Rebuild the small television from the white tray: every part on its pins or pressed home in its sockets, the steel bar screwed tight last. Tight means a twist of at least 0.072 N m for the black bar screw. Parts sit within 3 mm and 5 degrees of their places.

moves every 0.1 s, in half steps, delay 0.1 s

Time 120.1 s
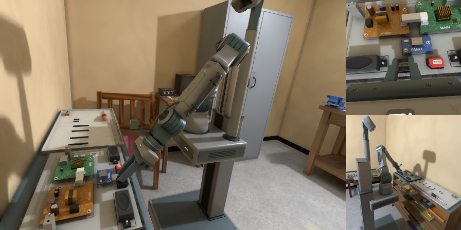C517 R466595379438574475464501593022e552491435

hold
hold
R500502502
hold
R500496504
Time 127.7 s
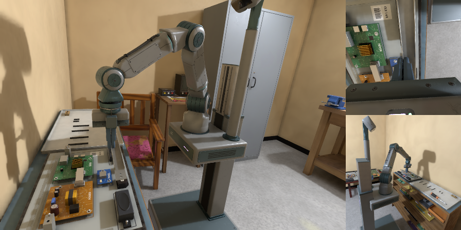C517 R454581396500600500594500534001e515484447

R511498456
R505498478
hold
hold
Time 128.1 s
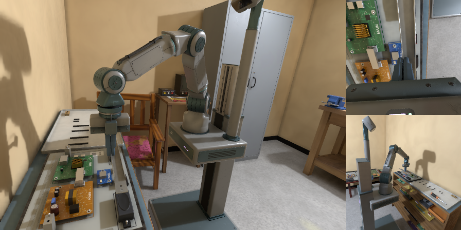C517 R456581388500600500594500534001e515486444

hold
hold
B501500500
B508500501
B522500502
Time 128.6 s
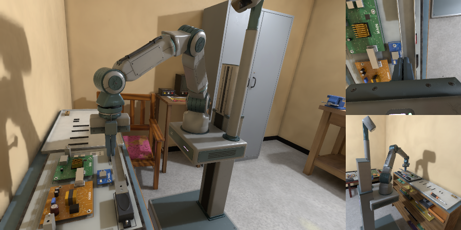C517 R456581388500600500594500534001e515486444

B538500502
R496502498 B550500503
B556500503
B557500504
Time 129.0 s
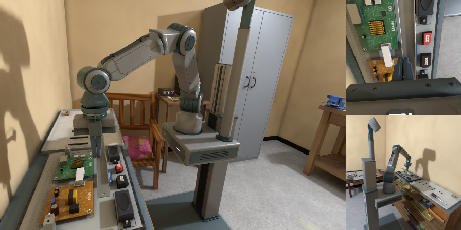C517 R441581382500600500594500535001e497486436

B552500504
B541500504
B527500502
B512500501
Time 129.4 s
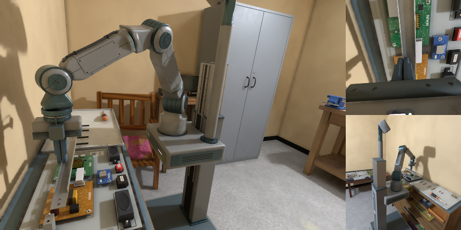C517 R424582374500600500593500536001e482486430

hold
hold
hold
hold
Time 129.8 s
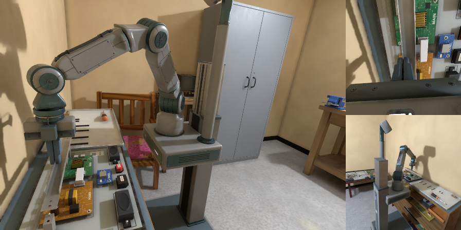C517 R422581372500600500593500536001e480486429

hold
hold
R498512498
R494524498
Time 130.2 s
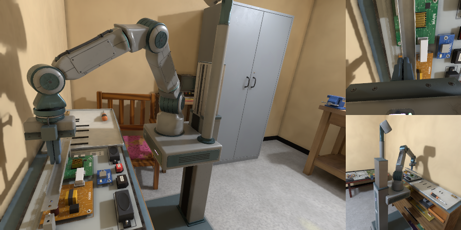C517 R422582372500600500593500536001e479487429

R496520498
R498506500
hold
hold
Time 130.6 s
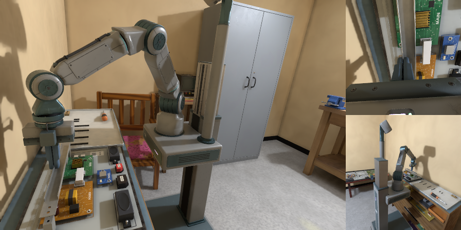C517 R421585372500600500593500536001e478488428

hold
R502498500
hold
R504498500
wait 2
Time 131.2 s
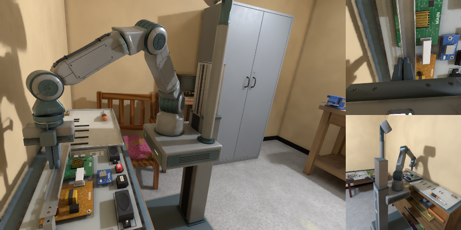C517 R422585372500600500593500536001e479488428

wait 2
R496500502
R494504502
R494508502
R496508502
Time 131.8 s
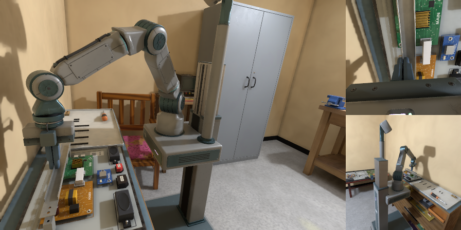C517 R421586372500600500593500536001e478488427

R500508500
R500508500
R500510500
R500508500
